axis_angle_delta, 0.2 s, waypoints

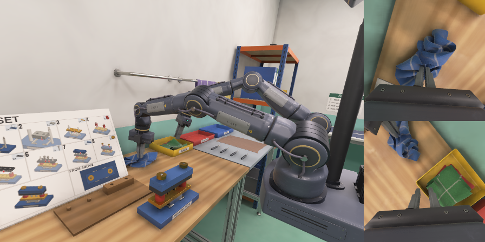R 646 39 112, 16 22 -96, 82 -57 0, 21. L 694 257 44, 4 0 -100, -92 -38 -3, 4. Base. Camera 45 832 406, 58 -79 -20, -79 -60 9

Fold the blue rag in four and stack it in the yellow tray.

right position: 0.0 0.0 0.0
left position: -0.6 -0.1 1.4; rotation: -0.01 -0.15 0.99 3.9; gripper: 0.0
base: 0.0 0.0 0.0
